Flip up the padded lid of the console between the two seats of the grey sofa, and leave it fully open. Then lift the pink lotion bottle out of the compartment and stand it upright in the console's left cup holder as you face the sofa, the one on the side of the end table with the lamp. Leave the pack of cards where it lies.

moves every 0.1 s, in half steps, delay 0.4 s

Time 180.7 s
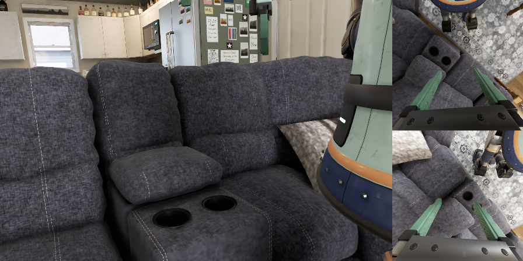C512 R551488455501600500471500404080e620444457 L494467383500600500472500404080e527429323

hold
R497506497499496501500
R493514493499488504500
R489528486494474509500
R483542475489458514500
R476560465487442519500
R471576455485426521500
R467584451485414521500
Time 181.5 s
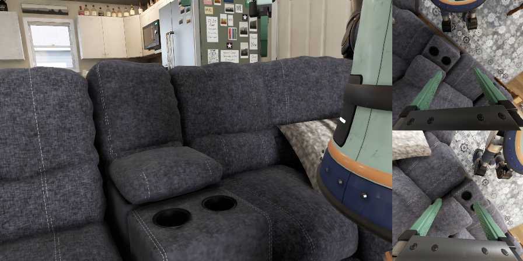C512 R550491453497600498481497402080e620448459 L494467382500600501472501404080e527429323

R464588448488410521500e469586534
R465588452492414520500e471562522
R467586457495418520500
R464584462497424523500e446620518
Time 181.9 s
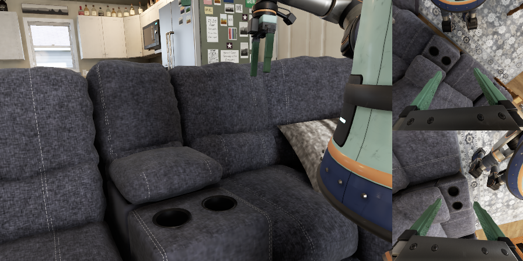C512 R544507445488598482535487407080e617470470 L494467383500600501472501404080e527429323

R461590465500424525500e449618503
R456598462507422527500e443610492
R454604467517426525500
R449604470527430524500
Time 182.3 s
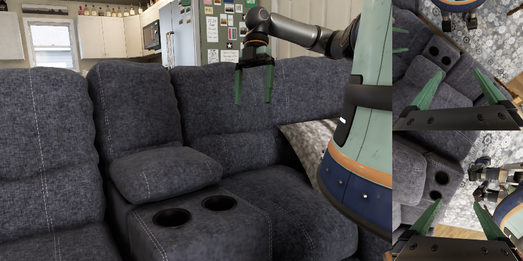C512 R535528434488594469588495452080e608490475 L494467383500600500472500404080e527429323

R447600474536438521500
R445598479544446521500
R445590488551454522500
R449578495555462523500
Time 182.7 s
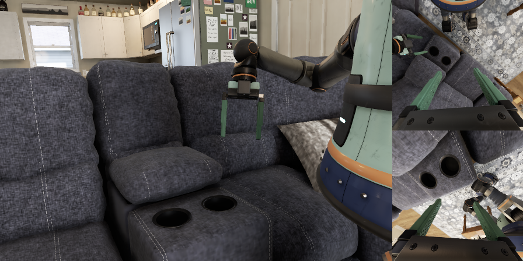C512 R526548428488596473599512500080e595512472 L494467383500600500472500404080e527429323

R452566501560470528500
R458552506560476530500
R465540508560480530500
R470530507560484530500e490542465
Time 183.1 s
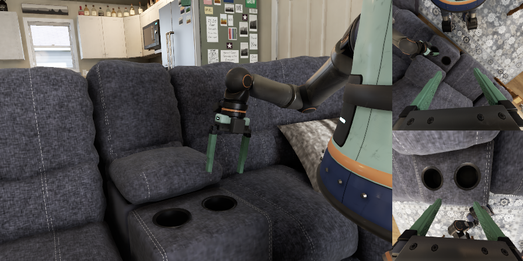C512 R514568424479598503589518542080e583525464 L494467382500600500472500404080e527429323

R477520506557488530500e495542462
R483516503553490529500
R486510500546492525500
R492504500537494519500
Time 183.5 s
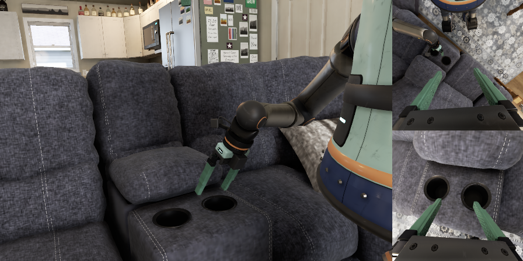C512 R506578426456581538577512562080e578534457 L494467382500600500472500404080e527429323

R494500500526496514500
R497500500513500507500
R500500500506500503500
R500500500
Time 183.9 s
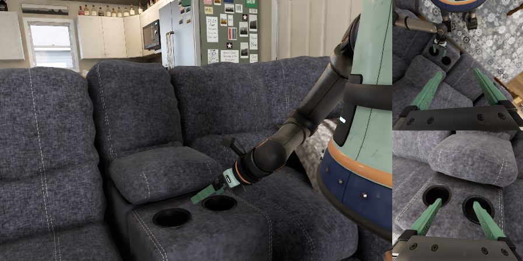C512 R503580426440554559571502570080e577540450 L494467382500600500472500404080e527429323

hold
hold
R494504509500504500500
R486508520501508501500
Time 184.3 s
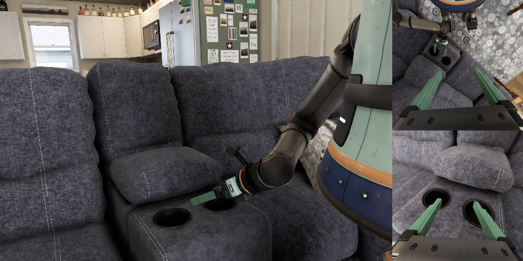C512 R503580425438548562571500570080e576541449 L494467382500600500472500404080e527429323

R475516534504516501500
R468524547504522501500
R464526554504524504500
R463526558504524504500
R464524557503522503500
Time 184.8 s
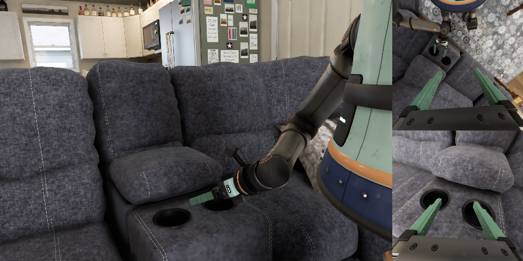C512 R501581428441547565574500567080e575542448 L494467382500600500472501404080e527429323

R467520554503516503500
R471514547501508501500
R476508538
R483502528500500500500
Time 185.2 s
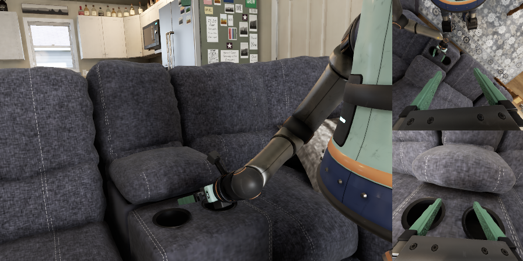C512 R493587440453544577585500553080e569543443 L494467382500600500472501404080e527429323

R492500517
R499492507
R500480503
R499460501500500500500
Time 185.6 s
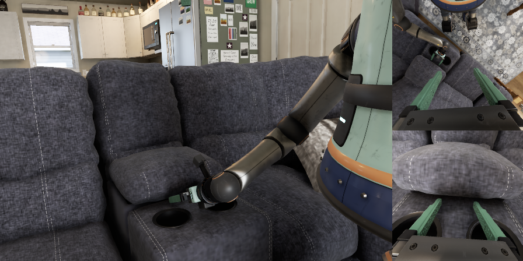C512 R487590451457542580588500548080e567542443 L494467382500600500472500404080e527429323

R496436504499502499500
R493416510497500497500
R490400516497500497500
R486394526499500499500
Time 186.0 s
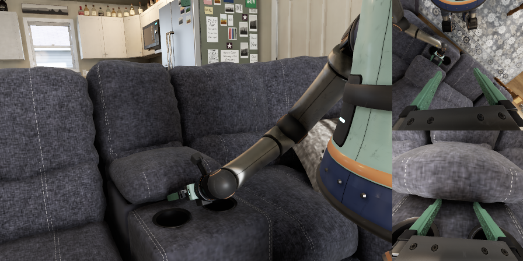C512 R486588451457544579588501548080e568541445 L494467383500600500472500404080e527429323

R482394533497500497500
R478400540497500497500
R474402547497500497500
R470408554497498497500
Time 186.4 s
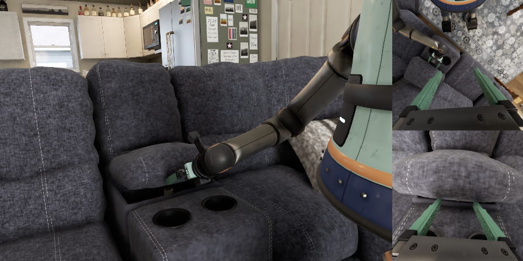C512 R486569453459550576588501547080e567535451 L494467383500600500472500404080e527429323

R467412560497498497500
R464418565497498497500
R463426570496498496500
R459432577494498497500
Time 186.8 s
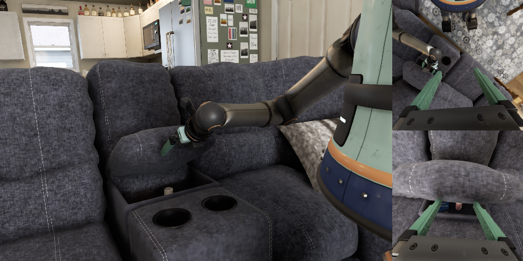C512 R482551459460555574588501547080e564526457 L494467382500600501472501404080e527429323

R459442577494498497500
R456448583494498497500
R456456583494498497500
R460468575494498497500
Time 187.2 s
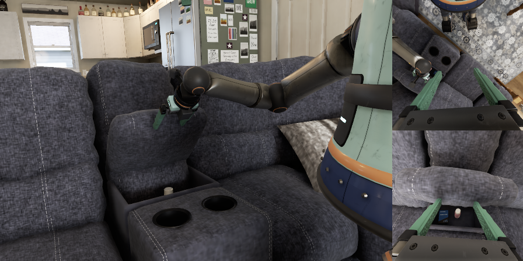C512 R476534471462560571588500547080e559517460 L494467382500600501472501404080e527429323

R465478564494498497500
R475488548497498497500
R482496536499498499500
R486500526
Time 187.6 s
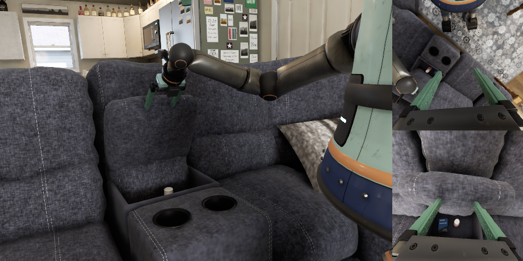C512 R468522486464564568588500547080e554508460 L494467382500600501472501404080e527429323

R488500524500498500500
R486500526
hold
hold
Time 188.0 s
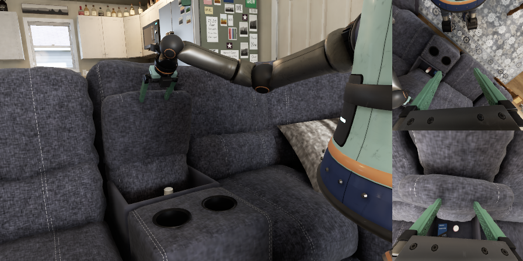C512 R463519494465568565588500547080e551505459 L494467382500600501472501404080e527429323

R493510516503498503500
R500522503501498501500
R515552481494498497500
R529588459490498493500
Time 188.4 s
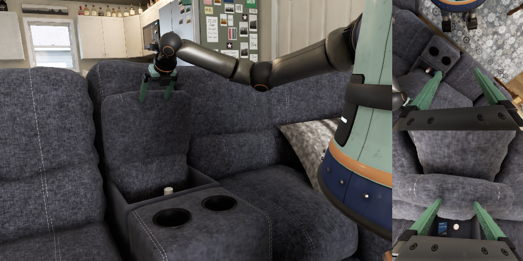C512 R463519494466569564588500547080e550504459 L494467382500600501472501404080e527429323

R529604459489498492500
R522604469486500492478
R517608483486500492500
R510610490487500493500
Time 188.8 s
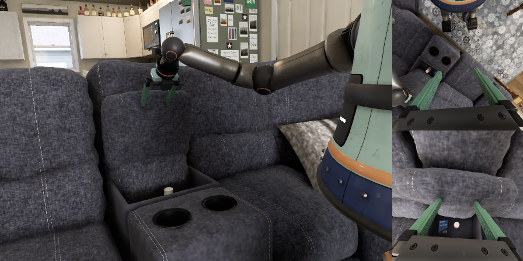C512 R467528490467571562588500547080e554509460 L494467383500600500472500404080e527429323

R510612493487500493500
R510612493487500493500
R510610493487500493500
R508610494489500494500
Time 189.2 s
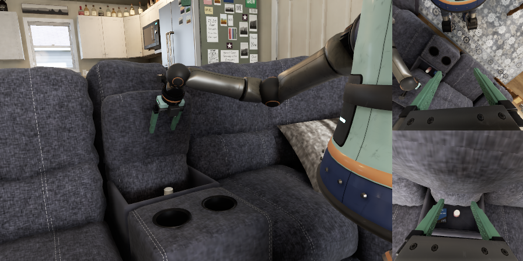C512 R471555485471579554588500547058e558518459 L494467383500600501472501404080e527429323

R508606494489498494500
R508598494489498494500
R507574496491500494500
R506546497
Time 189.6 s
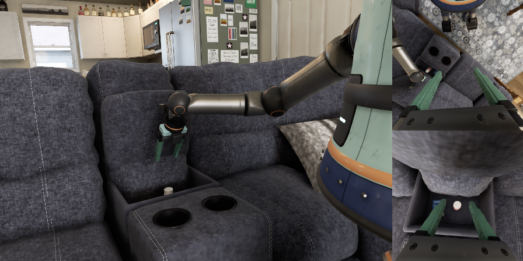C512 R472579484475585546588500547058e559524455 L494467382500600501472501404080e527429323

R501520499497500500500
R500506500
hold
hold
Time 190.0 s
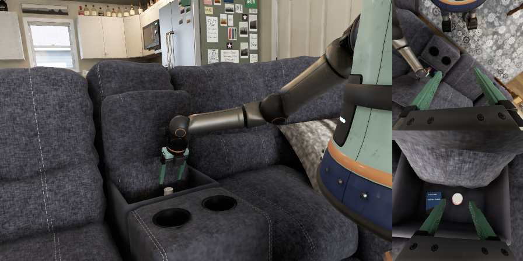C512 R474592483478588542588500547058e557528451 L494467382500600501472501404080e527429323

R496512507
R492526514
R492538517
R492542517500500500496
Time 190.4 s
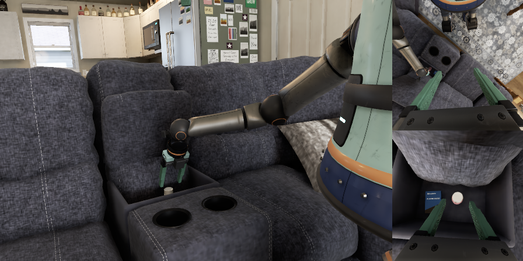C512 R474593483478588541588500547058e557528451 L494467382500600500472501404080e527429323

R492538514
R493530510501500501496
R497516506
R500504503501500499496
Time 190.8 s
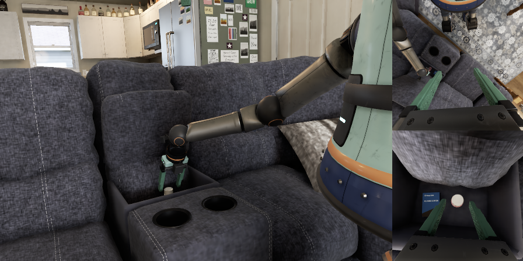C512 R472600486478589541588500547054e553528447 L494467383500600500472500404080e527429323

R500500500
R500500500500500500496
hold
R501500501500500500496
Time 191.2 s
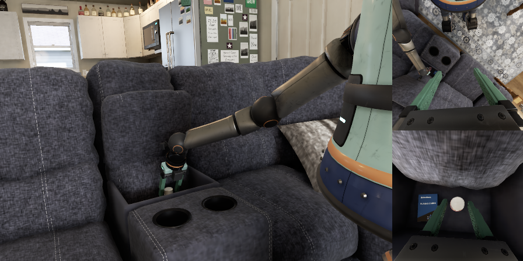C512 R471604488478588541588500547046e549528444 L494467382500600500472500404080e527429323

hold
R500500500500500500496
hold
R500500500500500500496
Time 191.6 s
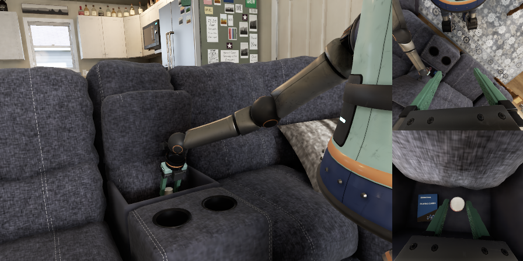C512 R471605488478588541588500547038e549528444 L494467382500600500472500404080e527429323

hold
R500500500500500500496
hold
R500500500500500500496
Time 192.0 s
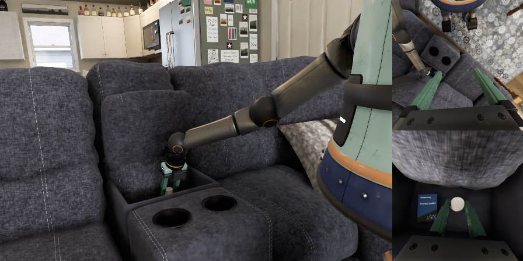C512 R471605488478588541588500547032e549528444 L494467382500600500472501404080e527429323

hold
R500500500500500500506
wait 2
R501486496
R503468494
R501440490500498500500
R504418484
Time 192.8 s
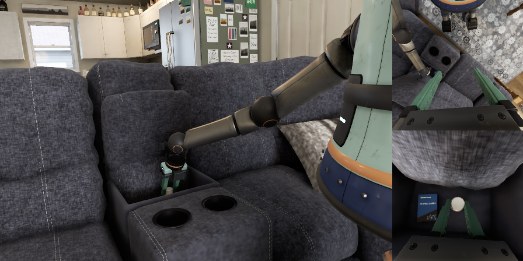C512 R471604488478588541588500547031e549528444 L494467383500600500472501404080e527429323

R504404482500498500500
R504398479499496501500
R501396476500494500500
R502400469500494500500
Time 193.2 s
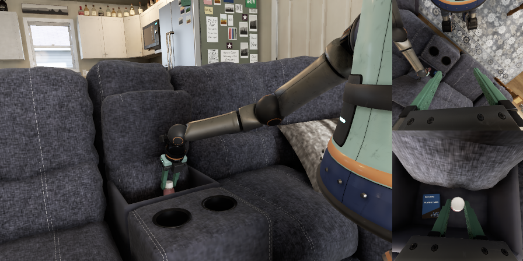C512 R472593486477588541588500548031e555527450 L494467383500600500472501404080e527429323

R505416449500490500500
R509436428499484499500
R512466411499480499500
R512492399500476500500
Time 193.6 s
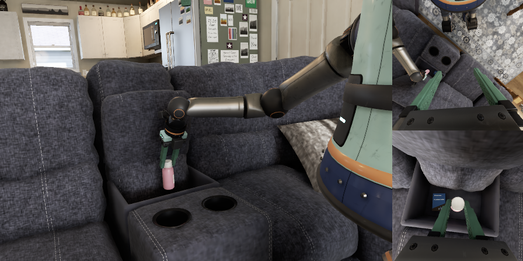C512 R473571480475588540586500552031e559522457 L494467382500600500472501404080e527429323

R513510395500474500500
R513514392499474501500
R513516392499474499500
R513516395499476499500
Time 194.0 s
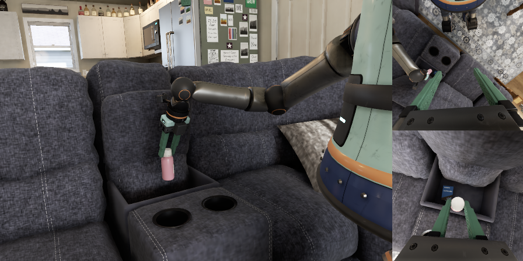C512 R475563459469588536575500566031e561523458 L494467383500600500472500404080e527429323

R513514398500476500500
R513514406500478500500
R509510431499484499500
R505506458497490500500
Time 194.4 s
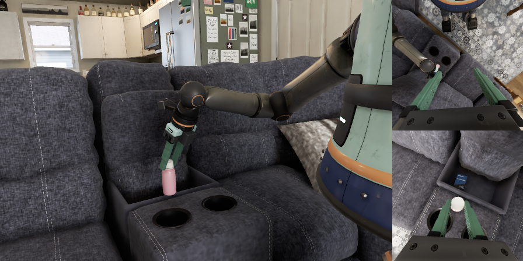C512 R478566439464588530564500577031e561527455 L494467383500600500472500404080e527429323

R503502480499494501500
hold
hold
hold
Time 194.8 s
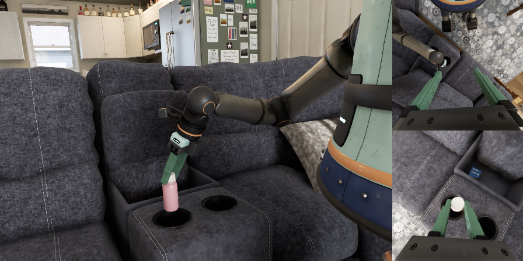C512 R480568423460588525553500585031e559530451 L494467383500600500472500404080e527429323

hold
R500510500
R500524500
R501546499
R501564499
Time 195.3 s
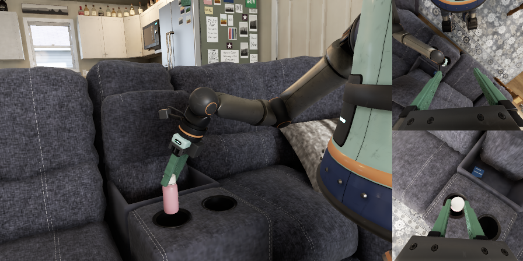C512 R480568423460588524552500585031e560530451 L494467382500600500472500404080e527429323

R501572499
R500568500
R500556500
R501540499
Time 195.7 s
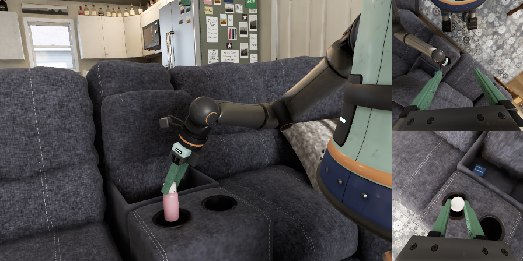C512 R480580423460588525553500585031e562533450 L494467383500600501472501404080e527429323

R501524499
R500512500
R500504500
R500502500
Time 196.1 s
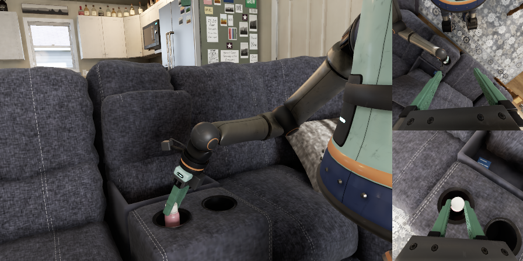C512 R480590423460588525553500585031e564536448 L494467383500600500472501404080e527429323

hold
hold
R500502500500500500513
hold
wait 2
